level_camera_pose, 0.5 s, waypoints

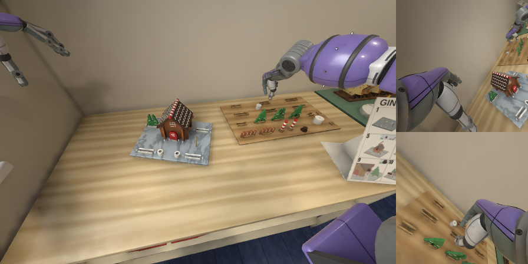R 313 342 575, 24 97 5, -14 -2 99, 14, tips 15 26 124, 15 67 125, 7 44 74, -10 40 66. L -376 137 364, 11 97 24, -40 26 -88, 96, tips 15 12 123, 21 -106 124, 4 -106 125, -13 -107 122. Base. Camera 512, 0 71 70, 100 0 0
R578586394524597505486498599014t500500500i500500500m500500500r500500500 L406534341511597524460526412096t500500500i500500500m500500500r500500500 B500500500

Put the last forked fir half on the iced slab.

R601595396533594507481500598014
